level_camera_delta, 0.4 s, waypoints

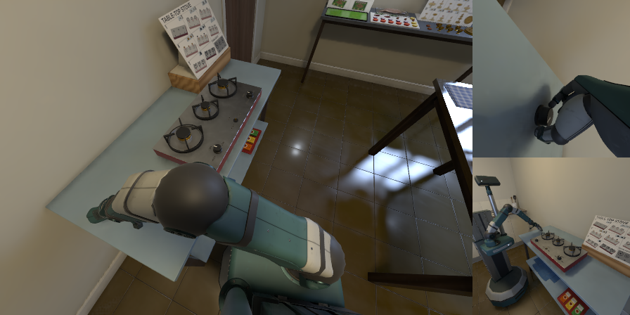R -473 639 192, -29 78 56, -89 0 -46, 26, tips 15 18 124, 15 76 125, 6 44 74. Base. Camera 658, 0 84 54, 100 0 0

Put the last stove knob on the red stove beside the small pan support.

R500500500500500500483t499512500i500489500m500500500
